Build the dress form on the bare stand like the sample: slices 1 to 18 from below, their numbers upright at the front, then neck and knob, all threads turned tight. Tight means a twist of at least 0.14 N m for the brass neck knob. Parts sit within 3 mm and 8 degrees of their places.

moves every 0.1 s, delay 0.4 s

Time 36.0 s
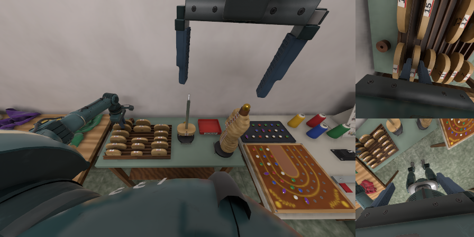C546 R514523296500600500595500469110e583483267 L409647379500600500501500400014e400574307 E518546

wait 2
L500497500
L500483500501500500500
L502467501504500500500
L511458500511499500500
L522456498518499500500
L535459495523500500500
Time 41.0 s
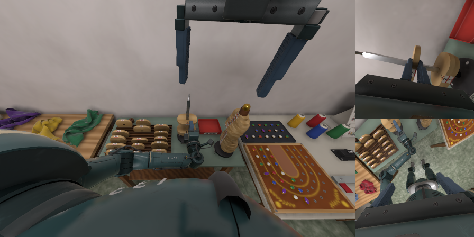C546 R514523296500600500595500469110e583483267 L515627367497499600500600501013e448601298 E518546

hold
hold
hold
L501499500500500500510
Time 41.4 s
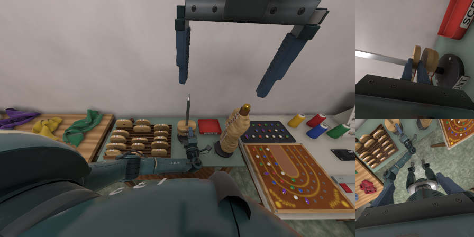C546 R514523296500600500595500469110e583483267 L515638367497500600500600500013e453603295 E518546

L501499500500500500508
hold
hold
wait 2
L499499492
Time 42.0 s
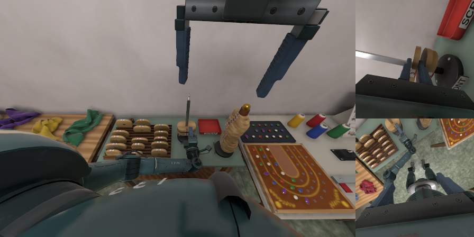C546 R514523296500600500595500469110e583483267 L515638367497500600500600500022e453603295 E518546

L499499478499500500500
L496496474494500500500
L489490482485500500500e471500501
L482485493476499500500e464495507
L477483500470500500500e463492510
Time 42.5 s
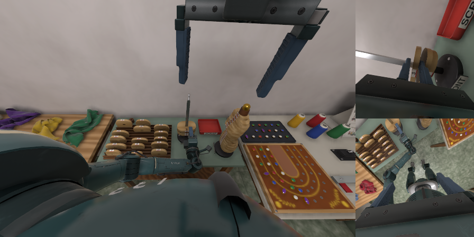C546 R514523296500600500595500469110e583483267 L515638364497500600500600500022e451604293 E518546

L469487506467500500500
L458494513465500500500
L451500517466501500500
L446503519468501500500
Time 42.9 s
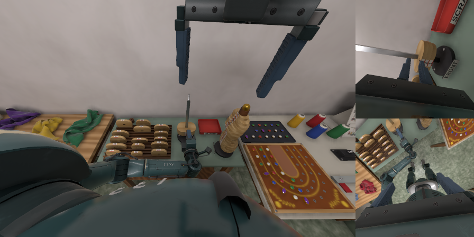C546 R514524296500600500595501469110e583483267 L511634358497522598501598478021e441603294 E518546

L443504519472500500500
L440504519476500500500
L439504519480500500500
L439504520484500500500
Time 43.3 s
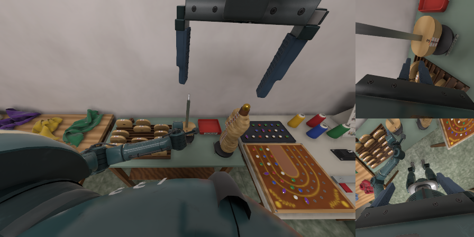C546 R514523296500600500595501469110e583483267 L494631363498567574501574433021e423596299 E518546

L439504519485500500500
L439504519486500500500
L440504519486500500500
L439503519486500500500
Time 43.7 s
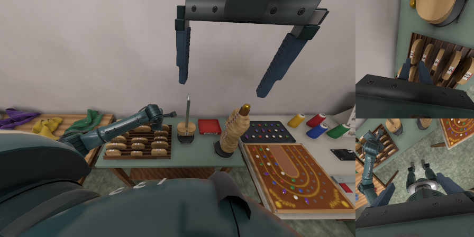C546 R514523296500600500595500469110e583483267 L464632372499590543501543410021e405582303 E518546

L439502519486500500500
L440502520487500501500
L448506517489500501500
L460514513491500501500
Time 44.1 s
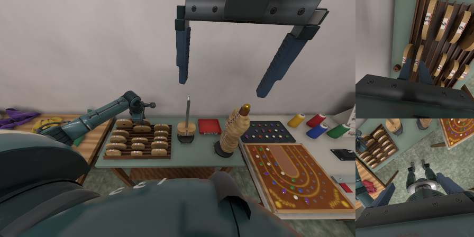C546 R514523296500600500595500469110e583483267 L441633380500597525501525403021e400576304 E518546

L474517508494500501500
L489513503
L497508500
hold
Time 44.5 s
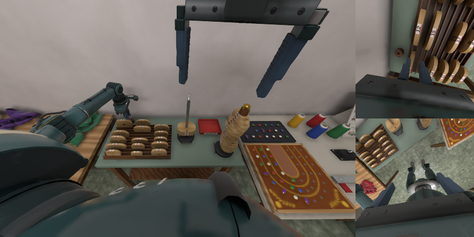C546 R514523296500600501595500469110e583483267 L413635388501600504501504400021e407570314 E518546

hold
L500501500
L500501500
hold
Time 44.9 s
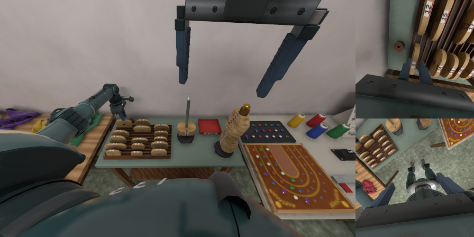C546 R514523296500600500595500469110e583483267 L409640390500600500501500400021e410570316 E518546

hold
hold
L501509500
L501518499499501500500
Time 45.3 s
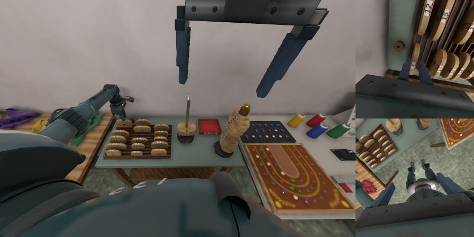C546 R514523296500600500595500469110e583483267 L409640390500600501501501400021e410570316 E518546

L501517499
L501511500
L500506500
hold
hold
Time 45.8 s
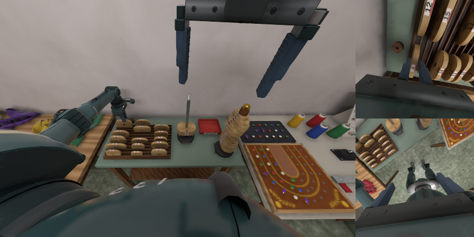C546 R514523296500600500595500469110e583483267 L409644389500600500501500400021e413571317 E518546

L499500500500500500487
hold
hold
hold
hold
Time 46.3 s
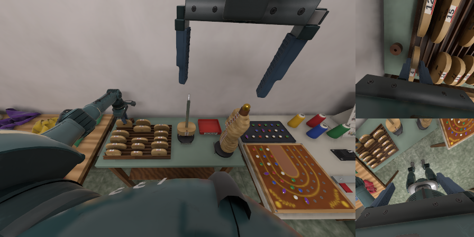C546 R514523296500600500595500469110e583483267 L409647389500600500500500400021e415572317 E518546

L500499500500500500495
hold
L500500500
L501498500
L501484501501500500500
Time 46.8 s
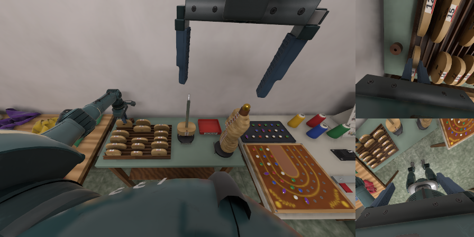C546 R514523296500600500595500469110e583483267 L409647389500600500500500400013e415572317 E518546

L500468501503499500500
L500456501507499500500
L502450501512500500500
L514453498515500500500e461487475
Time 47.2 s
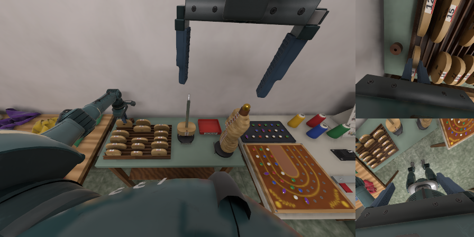C546 R514523296500600500595500469110e583483267 L409646389500600500500500400013e413571316 E518546

L527460494518500499500e466489474
L538466490520501499500e473492476
L546467487522501500500
L553468484523500500500
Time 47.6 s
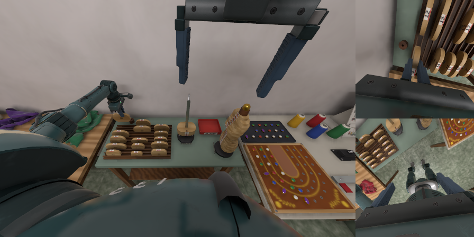C546 R514523296500600500595500469110e583483267 L410626390499599514501514401013e396567307 E518546

L554467483523500499500
L553467483523501499500
L553467483524501499500
L553466483524500499500
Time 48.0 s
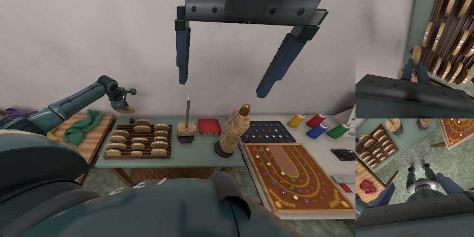C546 R514524296500600500595500469110e583483267 L424613386498592540501540408013e388565299 E518546

L552465483523500500500
L552464483523500500500
L551464482523500500500
L551466482523500500500
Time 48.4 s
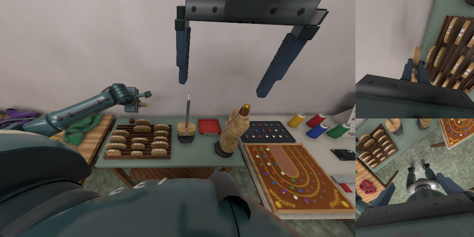C546 R514523296500600500595500469110e583483267 L450597378498568573500573432013e390570298 E518546

L551468484522500500500
L550475488519500500500
L550485494516500500500e548513512
L548494499513500500500e545509510
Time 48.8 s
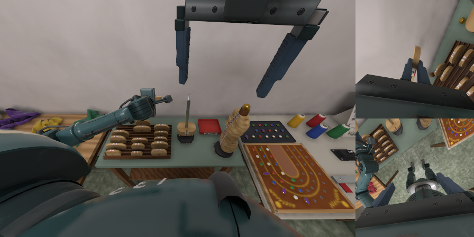C546 R514523296500600500595500469110e583483267 L473582370498540592500592460013e407583304 E518546

L545499502510500500500e541506507
L542501503508500500500
L537501502507500500500
L528503501505501500500
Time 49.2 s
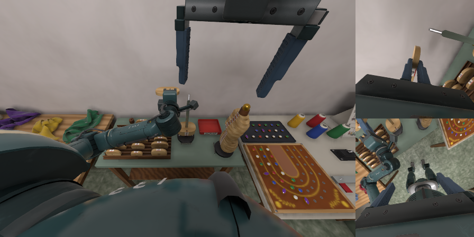C546 R514523296500600500595500469110e583483267 L496573365497514599500599486013e428590309 E518546

L516504501503501500500
L506504501
hold
L500501500
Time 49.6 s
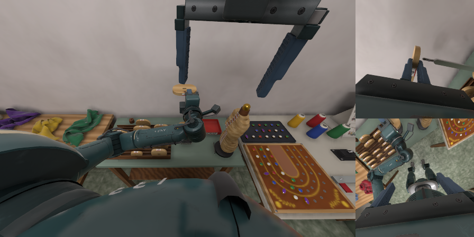C546 R514523296500600500595500469110e583483267 L513573366497502600500600498013e443591310 E518546

hold
hold
hold
L499502500
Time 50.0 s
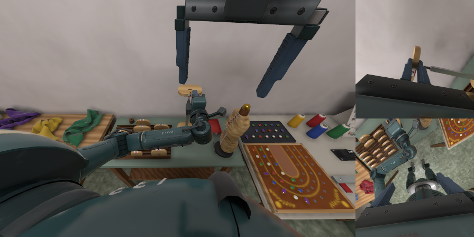C546 R514523296500600500595500469110e583483267 L516575367498501600500600499013e444591310 E518546

L498505500501500500500
L499508500
L500511500
L500518500
L500527500
L500539500e497507492
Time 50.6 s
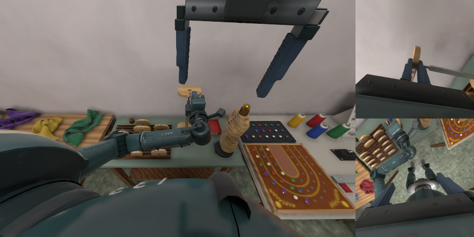C546 R514523296500600500595500469110e583483267 L515576367498500600500600500013e444592310 E518546

L500548500e498508490
L500552500e501510488
L501554500e504510487
L501554500e507510488
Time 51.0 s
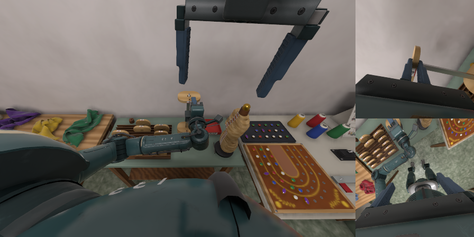C546 R514523296500600500595500469110e583483267 L515589367497500600500600500013e442595306 E518546

L501553499e510509488
L501550500
L501546500
L501534499499501500500
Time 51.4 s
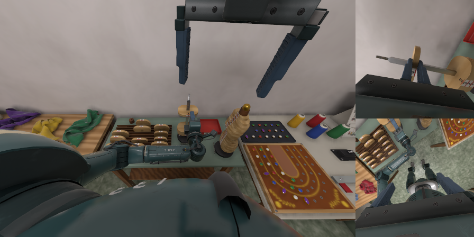C546 R514523296500600500595500469110e583483267 L515610367497499600500600501013e443598302 E518546

L501522500
L501510500
hold
hold
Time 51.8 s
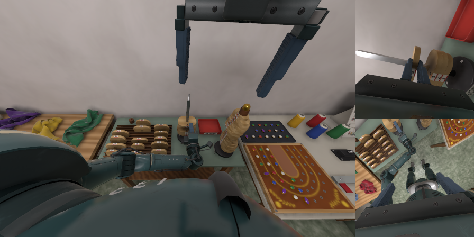C546 R514523296500600500595500469110e583483267 L515631367497499600500600501013e449602297 E518546

hold
hold
L501500500500500500510
L501500500500500500508
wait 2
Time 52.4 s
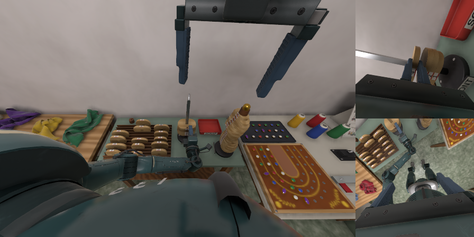C546 R514523296500600500595500469110e583483267 L515635367497500600500600500013e451602295 E518546

hold
L499499500
L499499492
L499499478
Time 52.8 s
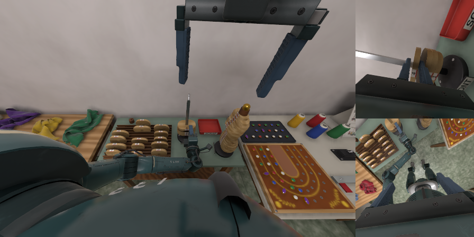C546 R514523296500600500595500469110e583483267 L515635367497500600500600500022e451602295 E518546

L496497474494500500500
L490494482484500500500
L483492493476499500500e468496505
L478491498470499500500
L469493500467500500500
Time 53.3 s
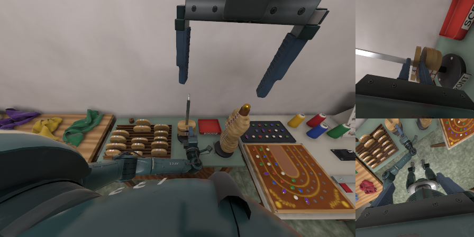C546 R514523296500600500595500469110e583483267 L515635361498502600500600498021e447604293 E518546

L458498500466501500500
L452502499465501500500
L452505498464500500500
L459507494465500500500e471480511
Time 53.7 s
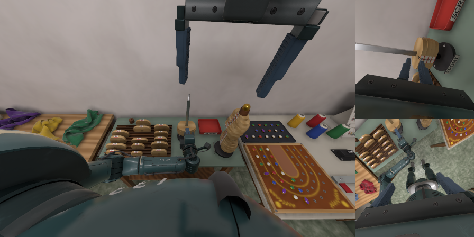C546 R514523296500600500595500469110e583483267 L509631357497534594501594466021e437603295 E518546

L468508488465500500500
L476508484465500500500
L482508482468500500500
L487512485474500500500
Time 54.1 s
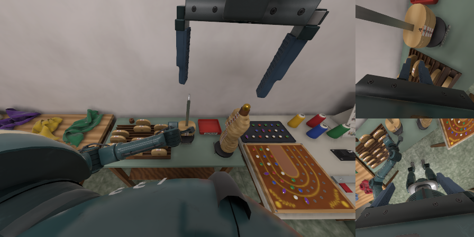C546 R514523296500600500595500469110e583483267 L487631357498581559501559419021e416593299 E518546

L491521489481500500500
L495522493489500500500
L498516497
L500509499
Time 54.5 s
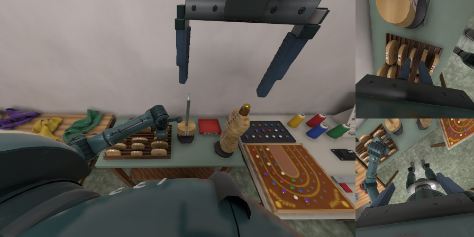C546 R514523296500600500595500469110e583483267 L477634351499598519501519402021e414590302 E518546

hold
hold
hold
hold
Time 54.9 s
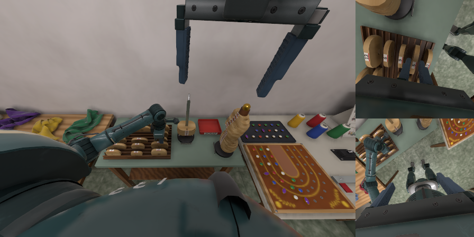C546 R514523296500600500595500469110e583483267 L475642348500600500501500400021e416591302 E518546

hold
L500508500
L501516499
L501516499
L500510500
L500505499
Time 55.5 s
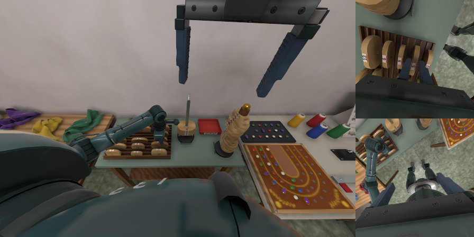C546 R514523296500600500595500469110e583483267 L475643348500600501501501400021e416591301 E518546

hold
L500500500
hold
L500500500499500500487
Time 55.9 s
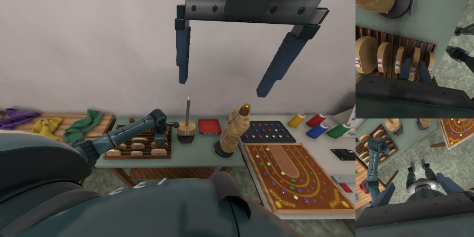C546 R514523296500600500595500469110e583483267 L475649347500600500501500400021e417592300 E518546

hold
hold
hold
hold
L500500500501500500495
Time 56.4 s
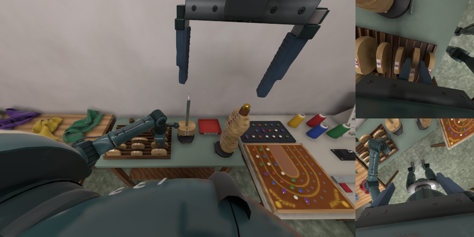C546 R514523296500600500595500469110e583483267 L475649347500600500501500400016e417593301 E518546

hold
hold
L499497500
L499484501
L500468502502500500500
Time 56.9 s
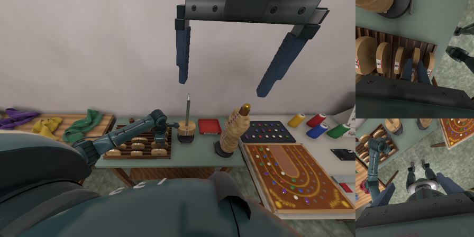C546 R514523296500600500595500469110e583483267 L475649347500600500501500400013e417593300 E518546

L501452503508499500500
L501444504515499500500
L502448507521500500500
L505456511526500500500
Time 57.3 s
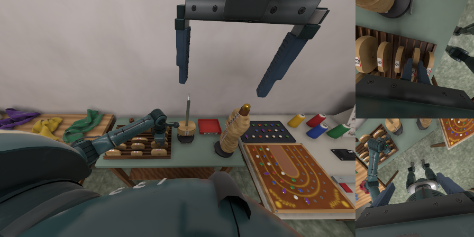C546 R514523296500600500595500469110e583483267 L475644347500600501501501400013e415591302 E518546

L507461513530500500500
L508463514533500500500
L509462515534500500500
L510459515534500500500
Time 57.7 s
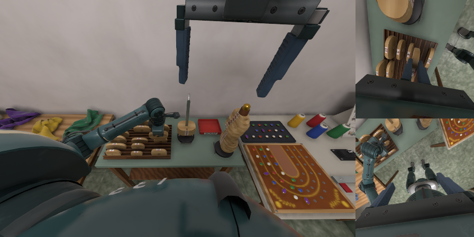C546 R514523296500600500595500469110e583483267 L476622350499596527501527404013e411587303 E518546

L511453515534499500500
L512447515533499501500
L515443515530500501500
L520444514527500500500
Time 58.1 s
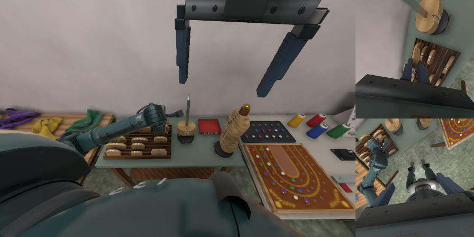C546 R514523296500600500595500469110e583483267 L479607355499576565501565424013e409586303 E518546

L531459512522500500500
L542477509517500500500
L546491506513500500500
L544499503510500500500e540504507
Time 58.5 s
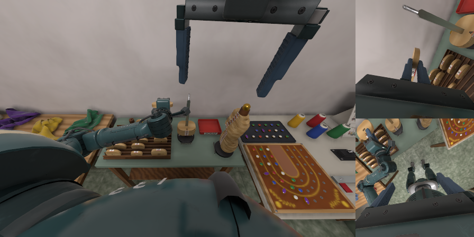C546 R514523296500600500595500469110e583483267 L484585362498537593500593463013e414585307 E518546

L538502502508500500500
L532502502506500500500
L521503501504501500500
L510504501
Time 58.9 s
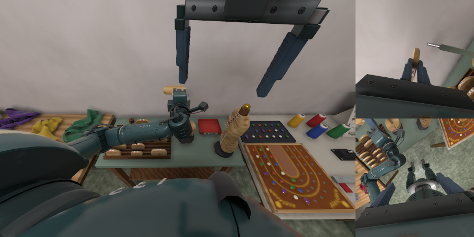C546 R514523296500600500595500469110e583482267 L503573366497508600500600492013e435587313 E518546

L502503501
hold
hold
L500500500
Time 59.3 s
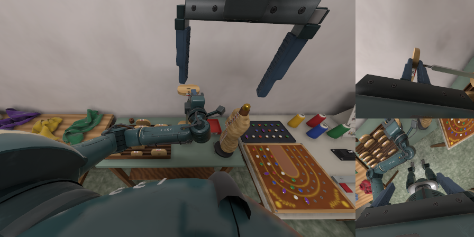C546 R514523296500600500595500469110e583482267 L515574367497500600500600500013e443588313 E518546

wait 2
L500502499
L500504498
L500507499
L500511500
